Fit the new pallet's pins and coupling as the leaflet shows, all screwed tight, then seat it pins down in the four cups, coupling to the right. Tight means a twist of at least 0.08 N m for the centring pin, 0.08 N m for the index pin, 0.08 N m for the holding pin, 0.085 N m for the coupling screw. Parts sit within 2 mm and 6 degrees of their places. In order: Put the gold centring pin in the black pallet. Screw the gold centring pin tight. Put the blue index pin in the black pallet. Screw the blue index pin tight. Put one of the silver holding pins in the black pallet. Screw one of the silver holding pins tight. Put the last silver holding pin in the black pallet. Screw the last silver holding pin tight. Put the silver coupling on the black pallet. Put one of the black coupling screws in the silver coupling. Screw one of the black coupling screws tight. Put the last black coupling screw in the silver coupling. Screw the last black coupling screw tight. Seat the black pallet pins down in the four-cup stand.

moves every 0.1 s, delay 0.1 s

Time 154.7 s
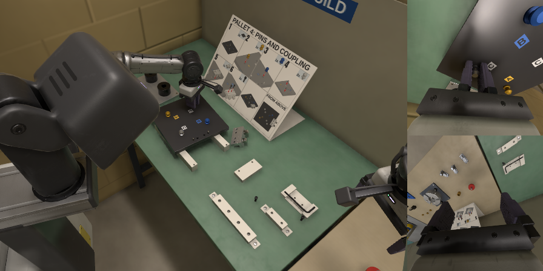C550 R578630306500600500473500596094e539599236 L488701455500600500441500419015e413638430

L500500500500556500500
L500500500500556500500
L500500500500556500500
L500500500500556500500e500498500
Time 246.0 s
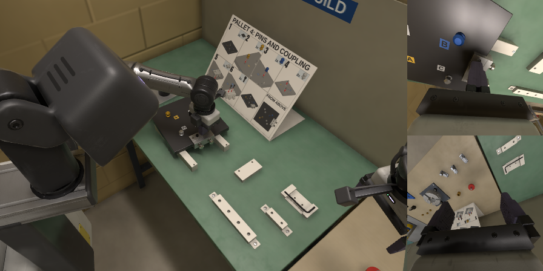C550 R579631306500600500473500596094e539598236 L499698418500600500552500414000e419640430

L500507499500535500500
L500507499500514500500
hold
hold
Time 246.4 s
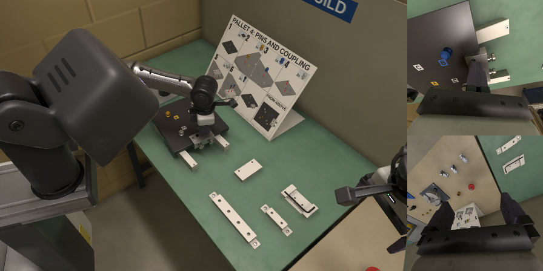C550 R578630306500600500473500596094e539598236 L499698418500600500512500401000e419640430

L500502499
L500498499
L500497499
L500497500500496500500
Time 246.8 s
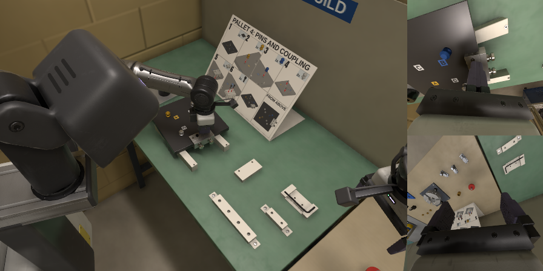C550 R578630306500600500473500596094e539598236 L500697418500600500512500401000e419640430

L500499501500476500500
L500500500500454500500
L500501500500444500500
L500500500500442500500
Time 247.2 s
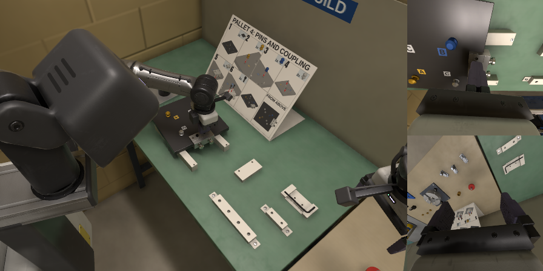C550 R578630306500600500473500596094e539598236 L499697418500600500555500416000e419640430

L500500500500441500500
L500500500500441500500
L500501500500442500500
L500500500501442500500
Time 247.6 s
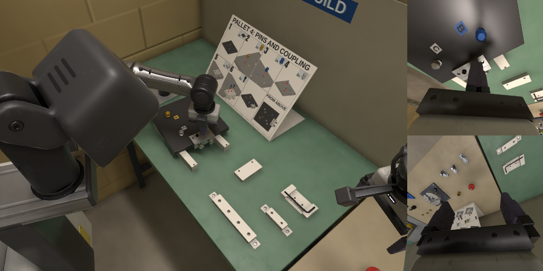C550 R578630306500600500473500596094e539598236 L499697418500600500600500500000e419642430

L500500500501442500500
L500500500500441500500e501499500
L500501500500441500500
L500500500500442500500
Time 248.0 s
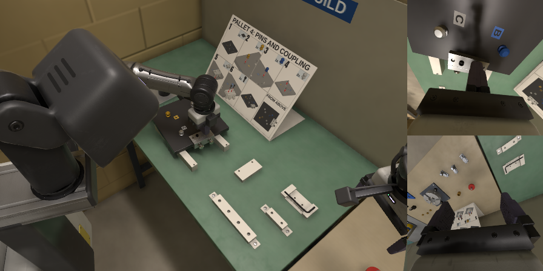C550 R578630306500600500473500596094e539598236 L499697418500600500564500577000e419642430

L500500500500442500500
L500500500500442500500
L500500500500442500500
L500500500500441500500
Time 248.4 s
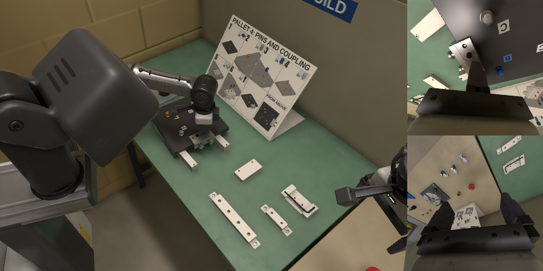C550 R578630306500600500473500596094e539598236 L499697418500600500493500600000e419642429

L500500500500441500500e500500500
L500500500500441500500
L500500500500442500500
L500500500500442500500
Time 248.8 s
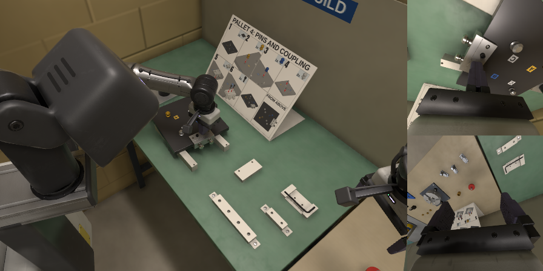C550 R578630306500600500473500596094e539598236 L499697418500600500413500549000e419643429

L500500500500441500500
L500500500500441500500e500500500
L500500500500442500500
L500500500500442500500
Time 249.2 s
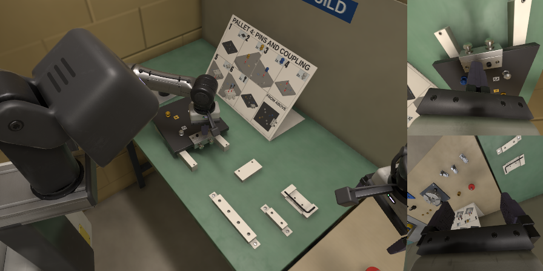C550 R578630306500600500473500596094e539598236 L499697418500600500403500475000e419644429

L500501500500441500500
L500502500501445500500
L500504500501466500500
L500505500500488500500
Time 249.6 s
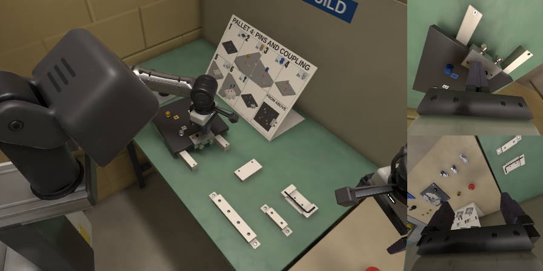C550 R578630306500600500473500596094e539598236 L499698418500600500454500411000e419645429

L500505500
L500506500500504500500
L500507500500525500500
L500507500500547500500e500496501
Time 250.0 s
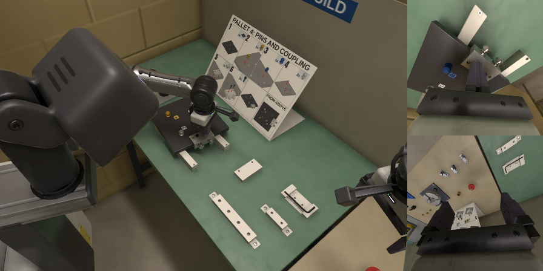C550 R578630306500600500473500596094e539598236 L499698418500600500443500418000e419645429

L500507500500558500500
L500507500500560500500
L500507500500560500500
L500507500500559500500
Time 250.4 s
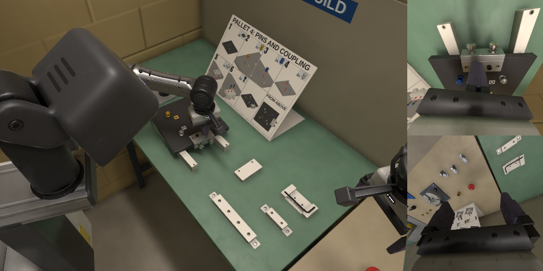C550 R578631306500600500473500596094e539598236 L499698418500600500401500490000e419643429

L500507500500559500500
L500507500500560500500
L500507500500560500500
L500507500500560500500
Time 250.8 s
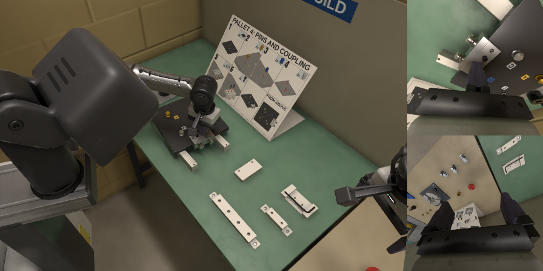C550 R578631306500600500473500596094e539598236 L499698418500600499428500570000e419643429

L501507500500560500500
L501507500500559500500
L501507500500559500500
L501507500500560500500
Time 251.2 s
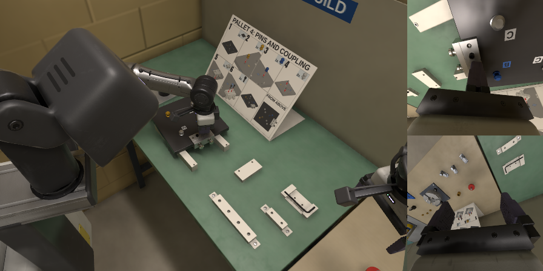C550 R578631306500600500473500596094e539598236 L499698418500600499507501600000e419643429

L501507500500560500500e500496501
L501507500500560499500e500496501
L501507500500560499500
L501507499501559500500
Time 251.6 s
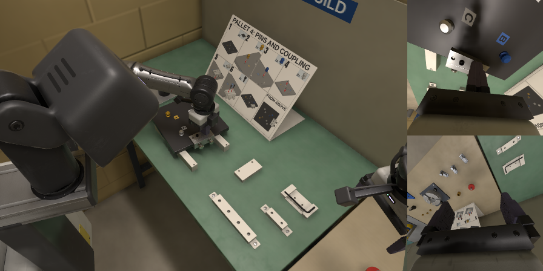C550 R578631306500600500473500596094e539598236 L499698418500600499582500558000e419641430

L501507499501560500500
L501507499500560500500
L500507499500560500500
L500507499500560500500
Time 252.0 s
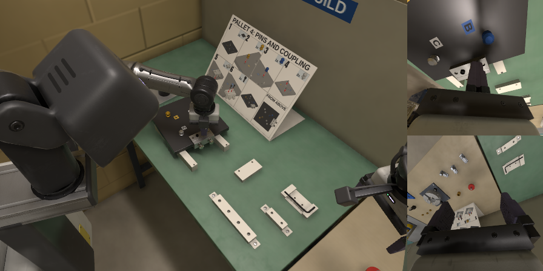C550 R578630306500600500473500596094e539598236 L499698418500600500597500474000e419641430

L500507499500560500500
L500507499500559500500
L500507499500559500500
L500507499500556500500
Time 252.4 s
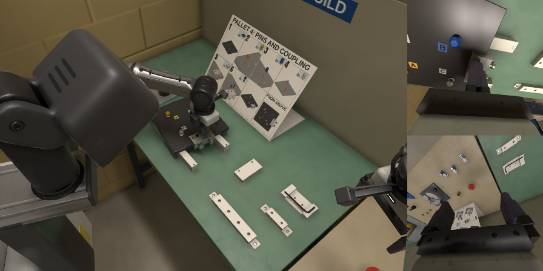C550 R578630306500600500473500596094e539598236 L499698418500600500542500409000e419641430

L500507499500536500500
hold
hold
hold
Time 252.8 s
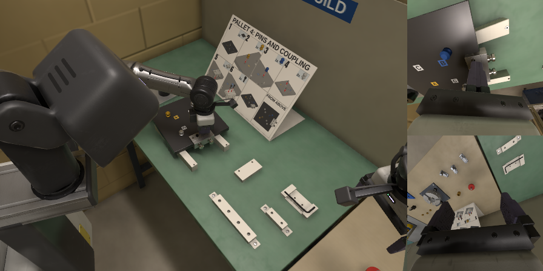C550 R578630306500600500473500596094e539598236 L499698418500600500513500401000e419641430

L500502500
L500498500
L500497500500501500500
L500498500500497500500
L500499500500476500500e501498500
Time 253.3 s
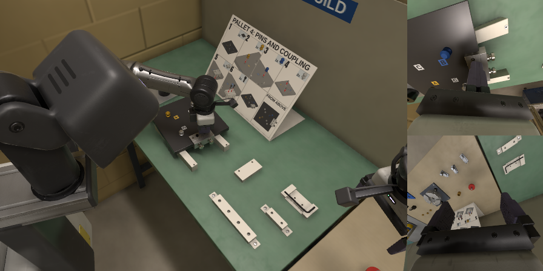C550 R578630306500600500473500596094e539598236 L499697418500600500514500401000e419641430

L500500499500454500500
L500500500500444500500
L500501500500442500500
L500501500500442500500
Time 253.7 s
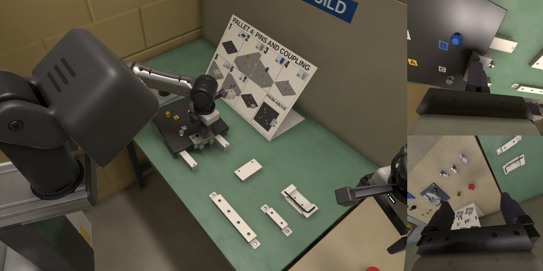C550 R578630306500600500473500596094e539598236 L499697418500600500579500438000e419641430

L500500500500442500500
L500500500500441500500e502499500
L500500500500441500500
L500500500500442500500
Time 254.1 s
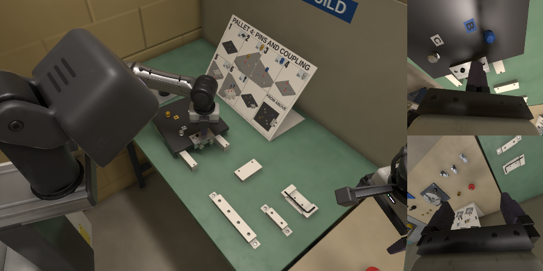C550 R578630306500600500473500596094e539598236 L499697418500600500599500511000e419641430

L500500500500442500500
L500500500500442500500
L500500500500442500500
L500501500500441500500
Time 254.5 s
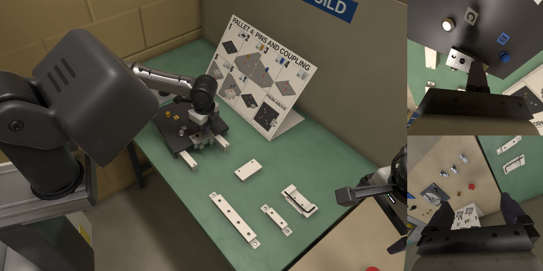C550 R578630306500600500473500596094e539598236 L499697418500600500547500589000e419642430

L500501500500441500500
L500500500500442500500e501499500
L500500500500442500500
L500500500500442500500
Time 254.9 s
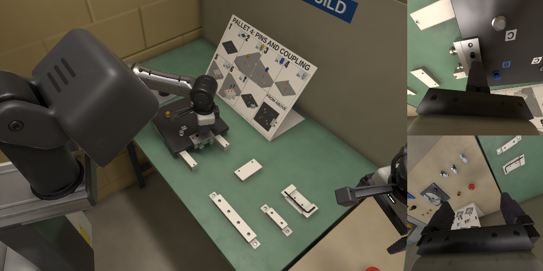C550 R578630306500600500473500596094e539598236 L499697418500600500472500596000e419642429

L500500500500441500500
L500500500500441500500
L500500500500442500500
L500500500500442500500
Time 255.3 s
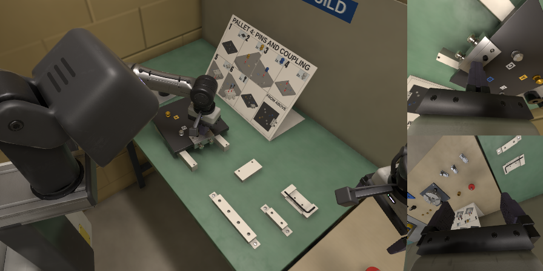C550 R578630306500600500473500596094e539598236 L499697418500600500405500530000e419643429

L500500500500442500500e500500500
L500500500500441500500
L500500500500441500500
L500501500500442500500
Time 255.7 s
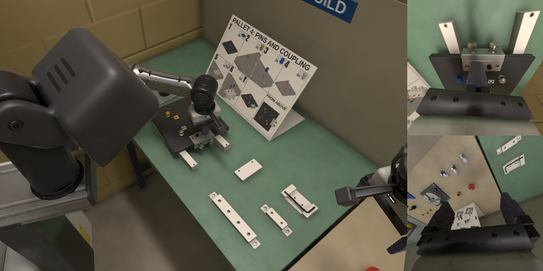C550 R578630306500600500473500596094e539598236 L499697418500600500416500445000e419644429

L500501500500446500500
L500503500500466500500
L500506500500488500500
L500506500
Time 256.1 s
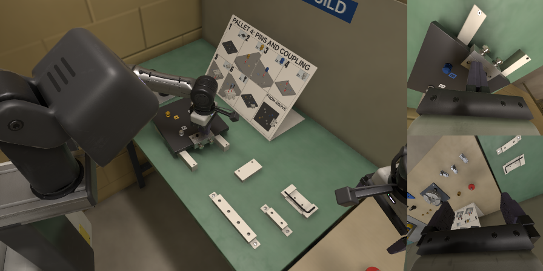C550 R578630306500600500473500596094e539598236 L499698418500600500454500411000e419645429

L500507500500504500500
L500507500500525500500e500497501
L500507500500547500500
L500507500500557500500
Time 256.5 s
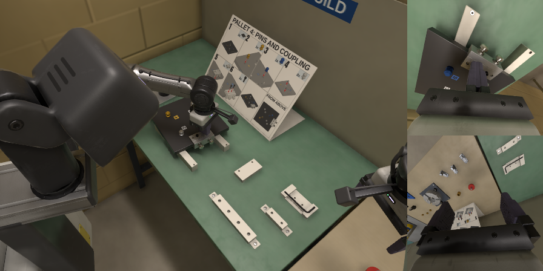C550 R578631306500600500473500596094e539598236 L499698418500600500427500432000e419643429

L500507500500560500500
L500507500500560500500
L500507500500560500500
L500507500500560500500
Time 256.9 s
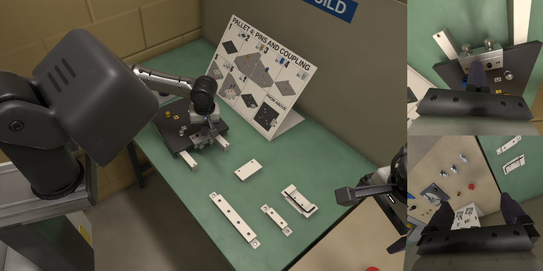C550 R578631306500600500473500596094e539598236 L499698418500600500400500501000e419643429

L500507500500556500500
L500507500500536500500
hold
hold
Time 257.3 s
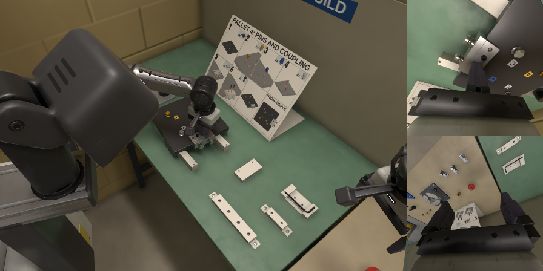C550 R578630306500600500473500596094e539598236 L499698418500600499421500561000e419643429

hold
L500509500
L500511500
L500514500501510500500
L500517500501526500500
L500518500500537500500
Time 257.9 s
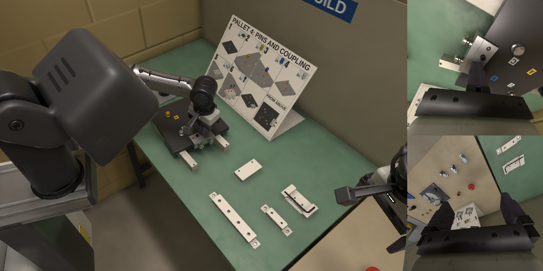C550 R578630307500600500473500596094e539598236 L499698418500600500432500573000e419643429

L500518500500540500500
L500519500500541500500
L500519500501541500500
L500518500501541500500
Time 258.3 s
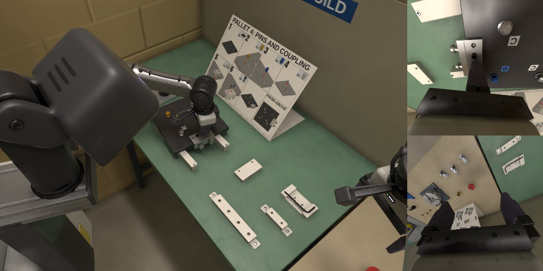C550 R578631307500600500473500596094e539598236 L499698418501600499485501599000e419643429

L500518500501541501500
L500519500501541501500
L500519500500541500500
L500519499500542500500
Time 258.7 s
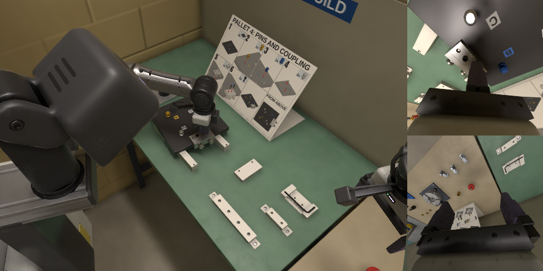C550 R578631307500600500473500596094e539598236 L499698418500600499543501590000e419643429

L500519499501542500500
L501519499501542500500
L501519498500541500500
L500519498500541500500
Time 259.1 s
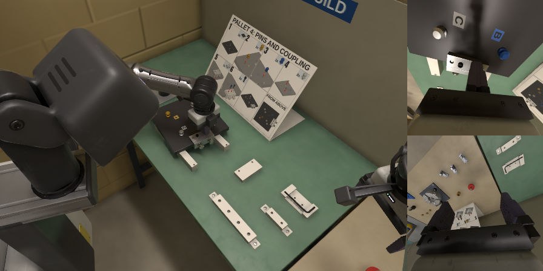C550 R578631307500600500473500596094e539598236 L499698418500600500582500557000e419643429

L500520498500542501500
L500520498500542500500
L500520498500542500500
L500520498500542500500
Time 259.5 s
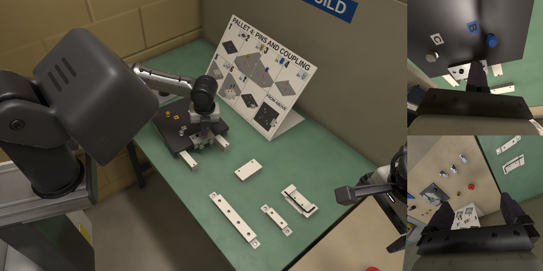C550 R578630307500600500473500596094e539598236 L500698418500600500600500493000e419642429

L500520498500542500500
L499519498500541500500
L499520498500541500500
L499520498500542500500
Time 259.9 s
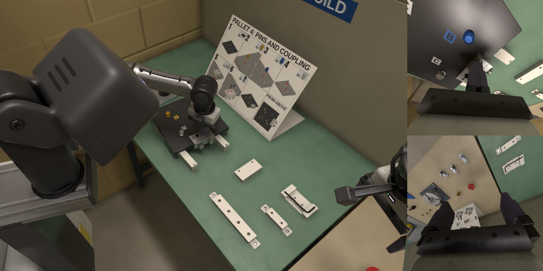C550 R579630307500600500473500596094e539598236 L500698418500600500579500438000e419642429

L499520498500542500500
L500520499501542500500
L500520499501542500500
L499520499500533500500
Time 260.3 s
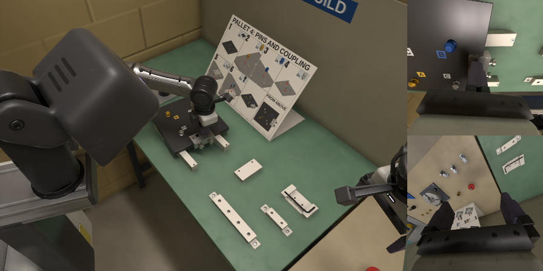C550 R578630307500600500473500596094e539598236 L500698418500600500536500407000e419642429

L499520500500516501500
L499520500
L499520500501502500500
hold
